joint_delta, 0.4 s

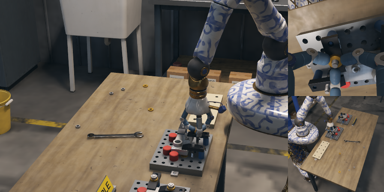R joints -48 29 -3 128 1 24 -2, 307 251 71, 0 -3 -100, 68 73 -2, 19, tips 0 -19 132, 15 8 132, -15 7 132. Torso joints 590. Base. Camera 62 1723 944, 26 -86 -44, -96 -28 -2

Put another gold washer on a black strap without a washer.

R500500500500500500500511t500496500i505504501m494504501 B500500500
